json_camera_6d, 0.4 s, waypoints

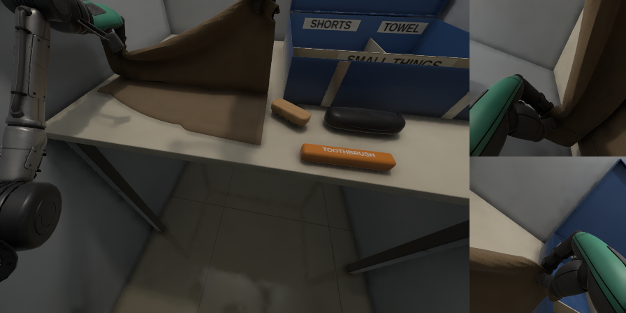R 49 -318 355, 7 28 96, 16 -95 27, 0, tips 17 37 125, 21 53 126, 8 50 126, -12 47 122, -28 49 109. L -324 -302 486, -33 15 93, -37 89 -28, 1, tips 15 -36 125, 22 -52 126, 4 -52 126, -13 -48 122, -28 -49 109. Base. Head 0 22. Camera 262, 0 -65 -76
{"right": {"position": [0.049, -0.318, 0.355], "rotation": [-0.985, -0.132, 0.111, 0.157, -0.950, 0.269], "gripper": 0.000, "thumb": [0.017, 0.037, 0.125], "index": [0.021, 0.053, 0.126], "middle": [0.008, 0.050, 0.126], "ring": [-0.012, 0.047, 0.122], "little": [-0.028, 0.049, 0.109]}, "left": {"position": [-0.324, -0.302, 0.486], "rotation": [0.867, 0.436, 0.241, -0.369, 0.887, -0.276], "gripper": 0.001, "thumb": [0.015, -0.036, 0.125], "index": [0.022, -0.052, 0.126], "middle": [0.004, -0.052, 0.126], "ring": [-0.013, -0.048, 0.122], "little": [-0.028, -0.049, 0.109]}, "base": [0.000, 0.000, 0.000], "head": [0.001, 0.386]}

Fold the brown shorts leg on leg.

{"right": {"position": [0.056, -0.371, 0.364], "rotation": [-0.985, -0.136, 0.104, 0.160, -0.948, 0.274], "gripper": 0.000, "thumb": [0.020, 0.073, 0.106], "index": [0.019, 0.032, 0.116], "middle": [0.005, 0.038, 0.119], "ring": [-0.012, 0.047, 0.122], "little": [-0.028, 0.049, 0.109]}, "left": {"position": [-0.319, -0.324, 0.491], "rotation": [0.857, 0.431, 0.282, -0.353, 0.890, -0.288], "gripper": 0.000, "thumb": [0.019, -0.073, 0.106], "index": [0.018, -0.028, 0.115], "middle": [0.005, -0.042, 0.121], "ring": [-0.012, -0.048, 0.122], "little": [-0.028, -0.049, 0.109]}, "base": [0.000, 0.000, 0.000], "head": [0.001, 0.387]}
